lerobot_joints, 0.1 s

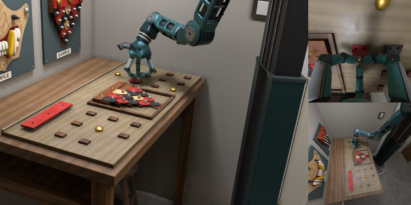R joints 54 17 78 40 -94 92, 370 -273 42, 0 1 -100, -79 -61 0, 18, tips 0 -18 136, 15 9 136, -15 9 136. Torso joints 811. Base. Camera 329 1295 601, -2 -92 -39, -100 -1 7
{"j1.pos": 53.6, "j2.pos": 16.6, "j3.pos": 77.7, "j4.pos": 40.4, "j5.pos": -94.3, "j6.pos": 91.9, "grip.pos": 12, "thumb_x.pos": 0.0, "thumb_y.pos": -17.7, "thumb_z.pos": 136.3, "index_x.pos": 14.9, "index_y.pos": 8.6, "index_z.pos": 135.9, "middle_x.pos": -14.8, "middle_y.pos": 8.5, "middle_z.pos": 136.3, "t1.pos": 811.0, "forward.pos": 0.0, "left.pos": 0.0, "turn_left.pos": 0.0}

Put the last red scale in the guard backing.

{"j1.pos": 53.5, "j2.pos": 16.6, "j3.pos": 74.8, "j4.pos": 40.3, "j5.pos": -92.0, "j6.pos": 90.0, "grip.pos": 12, "thumb_x.pos": 0.0, "thumb_y.pos": -17.3, "thumb_z.pos": 136.2, "index_x.pos": 15.2, "index_y.pos": 8.2, "index_z.pos": 136.1, "middle_x.pos": -14.8, "middle_y.pos": 8.9, "middle_z.pos": 136.4, "t1.pos": 811.0, "forward.pos": 0.0, "left.pos": 0.0, "turn_left.pos": 0.0}
